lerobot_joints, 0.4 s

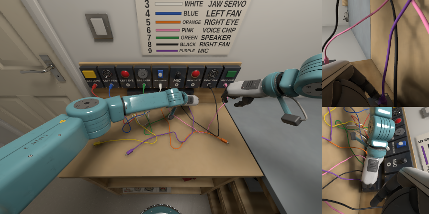R joints 125 75 -108 130 74 -53 -2, 489 -272 196, 35 -24 -90, 57 82 0, 11, tips 15 28 124, 16 65 125, 6 43 74. L joints 84 -4 -93 61 39 -29 -17, 646 -150 58, 75 -1 -66, 1 100 0, 0, tips 18 -36 123, 16 -57 124, 6 -35 72. Torso joints 239. Base. Head 0 46. Camera 176 0 494, 70 0 -72, 0 -100 0
{"right_j1.pos": 125.3, "right_j2.pos": 75.0, "right_j3.pos": -107.9, "right_j4.pos": 129.6, "right_j5.pos": 74.3, "right_j6.pos": -52.9, "right_j7.pos": -1.9, "right_grip.pos": 12, "right_thumb_x.pos": 15.0, "right_thumb_y.pos": 28.1, "right_thumb_z.pos": 124.3, "right_index_x.pos": 15.6, "right_index_y.pos": 65.4, "right_index_z.pos": 125.0, "right_middle_x.pos": 6.1, "right_middle_y.pos": 43.3, "right_middle_z.pos": 74.1, "left_j1.pos": 84.5, "left_j2.pos": -3.5, "left_j3.pos": -93.3, "left_j4.pos": 60.6, "left_j5.pos": 39.2, "left_j6.pos": -28.7, "left_j7.pos": -17.0, "left_grip.pos": 0, "left_thumb_x.pos": 17.8, "left_thumb_y.pos": -36.3, "left_thumb_z.pos": 123.4, "left_index_x.pos": 16.5, "left_index_y.pos": -57.1, "left_index_z.pos": 124.2, "left_middle_x.pos": 5.8, "left_middle_y.pos": -35.3, "left_middle_z.pos": 72.1, "t1.pos": 238.5, "forward.pos": 0.0, "left.pos": 0.0, "turn_left.pos": 0.0, "pan.pos": 0.0, "tilt.pos": 45.9}

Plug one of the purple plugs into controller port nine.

{"right_j1.pos": 125.3, "right_j2.pos": 75.0, "right_j3.pos": -107.9, "right_j4.pos": 129.6, "right_j5.pos": 74.3, "right_j6.pos": -52.9, "right_j7.pos": -1.9, "right_grip.pos": 11, "right_thumb_x.pos": 15.2, "right_thumb_y.pos": 28.0, "right_thumb_z.pos": 123.9, "right_index_x.pos": 14.9, "right_index_y.pos": 65.8, "right_index_z.pos": 124.9, "right_middle_x.pos": 5.9, "right_middle_y.pos": 42.7, "right_middle_z.pos": 74.6, "left_j1.pos": 82.7, "left_j2.pos": -5.0, "left_j3.pos": -90.8, "left_j4.pos": 61.1, "left_j5.pos": 31.2, "left_j6.pos": -34.7, "left_j7.pos": -10.3, "left_grip.pos": 0, "left_thumb_x.pos": 17.3, "left_thumb_y.pos": -54.1, "left_thumb_z.pos": 116.4, "left_index_x.pos": 19.1, "left_index_y.pos": -39.3, "left_index_z.pos": 116.5, "left_middle_x.pos": 5.8, "left_middle_y.pos": -35.3, "left_middle_z.pos": 72.3, "t1.pos": 238.4, "forward.pos": 0.1, "left.pos": 0.0, "turn_left.pos": 0.0, "pan.pos": 0.1, "tilt.pos": 45.9}
